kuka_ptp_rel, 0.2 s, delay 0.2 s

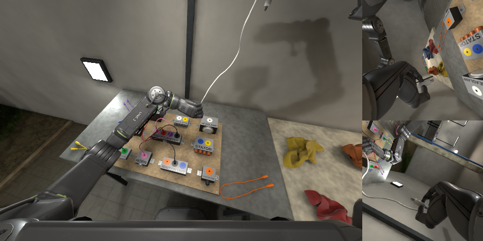R joints 116 64 -75 98 -50 52 85, 526 -198 597, 89 32 -33, -33 94 2, 0, tips 15 30 90, 16 48 91, 5 38 53, -9 36 47, -18 35 42. L joints 45 16 -42 91 -84 67 58, 511 -88 232, 48 -75 -45, 83 56 -5, 1, tips 15 -29 90, 15 -48 91, 5 -37 53, -9 -35 47, -18 -35 43. Torso joints 821. Base. Head 0 50. Camera 131 -1 622, 64 0 -77, 0 -100 0

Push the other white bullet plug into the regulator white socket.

R: PTP_REL {A1 -5.52, A2 1.78, A3 0.09, A4 -0.77, A5 2.74, A6 -0.28, A7 -7.07}
R: GRIP(0.2)
L: PTP_REL {A1 -0.37, A2 1.64, A3 1.12, A4 1.31, A5 -0.18, A6 -0.80, A7 0.97}
L: GRIP(0.0)
